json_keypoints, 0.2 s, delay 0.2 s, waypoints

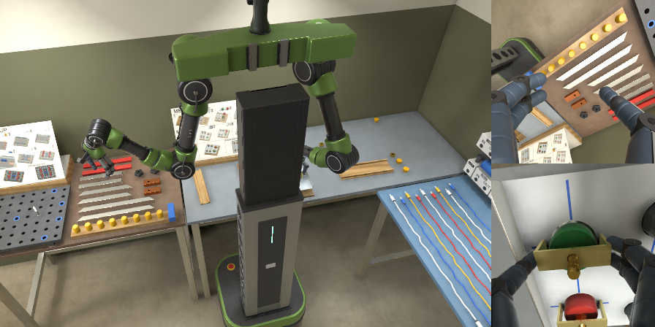R 192 -236 90, 1 1 -100, 4 100 1, 78, tips 0 -48 145, 12 47 147, -12 48 147. L 150 635 379, 0 0 -100, 67 74 0, 64, tips 0 41 145, 12 -40 146, -12 -40 146. Base. Camera -1062 320 1423, 71 -17 -68, -25 -97 -2
{"right": {"points": [191.3, -236.7, 209.6, 190.0, -285.2, 89.3, 193.8, -186.7, 89.9], "thumb": [0.0, -48.2, 145.4], "index": [11.5, 47.3, 146.6], "middle": [-11.5, 47.5, 146.6]}, "left": {"points": [150.6, 635.1, 498.9, 178.4, 665.9, 378.8, 122.1, 604.0, 379.1], "thumb": [0.0, 41.0, 145.2], "index": [11.5, -39.9, 146.5], "middle": [-11.5, -39.9, 146.4]}, "base": [0.0, 0.0, 0.000]}

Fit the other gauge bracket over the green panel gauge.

{"right": {"points": [192.0, -236.8, 209.3, 190.5, -295.7, 88.9, 193.8, -176.4, 89.7], "thumb": [0.0, -60.9, 145.4], "index": [11.5, 58.9, 146.6], "middle": [-11.5, 59.0, 146.6]}, "left": {"points": [150.8, 635.1, 499.2, 178.7, 666.0, 379.0, 122.2, 603.9, 379.3], "thumb": [0.0, 41.2, 145.2], "index": [11.5, -39.7, 146.5], "middle": [-11.5, -39.7, 146.4]}, "base": [0.2, -0.2, 0.000]}
